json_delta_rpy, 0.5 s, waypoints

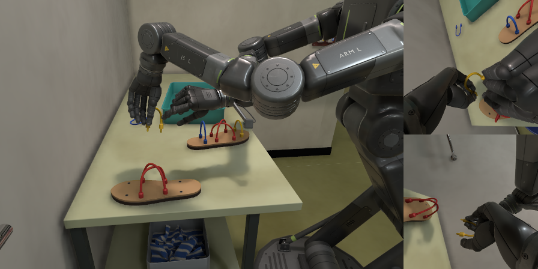R 552 107 176, 81 -6 -58, 45 71 54, 36, tips 15 11 125, 15 81 126, 7 43 73, -10 39 63, -22 40 56. L 619 127 178, 5 39 -92, -47 82 33, 2, tips 15 -39 124, 21 -58 126, 4 -53 125, -12 -50 121, -28 -52 110. Base. Camera 412 790 454, 8 -90 -42, -100 -9 1

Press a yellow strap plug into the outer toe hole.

{"right": {"position": {"x": -19.9, "y": 54.9, "z": -43.4}, "rotation": {"roll": -19.4, "pitch": 5.3, "yaw": 25.6}, "grip": 0.63, "thumb": {"thumb_x": 0.0, "thumb_y": -15.4, "thumb_z": -0.7}, "index": {"index_x": 0.0, "index_y": 17.0, "index_z": 0.0}, "middle": {"middle_x": 0.0, "middle_y": -0.2, "middle_z": 1.8}, "ring": {"ring_x": 0.0, "ring_y": 1.0, "ring_z": 3.3}, "little": {"little_x": 1.1, "little_y": -1.0, "little_z": 3.4}}, "left": {"position": {"x": 19.2, "y": 71.5, "z": -31.5}, "rotation": {"roll": -16.9, "pitch": -3.5, "yaw": 26.1}, "grip": 0.00, "thumb": {"thumb_x": 2.1, "thumb_y": -12.9, "thumb_z": -4.8}, "index": {"index_x": -0.4, "index_y": 8.4, "index_z": -3.2}, "middle": {"middle_x": 0.4, "middle_y": 3.0, "middle_z": -2.0}, "ring": {"ring_x": 0.0, "ring_y": 0.3, "ring_z": 0.4}, "little": {"little_x": 0.1, "little_y": -0.1, "little_z": 0.0}}}
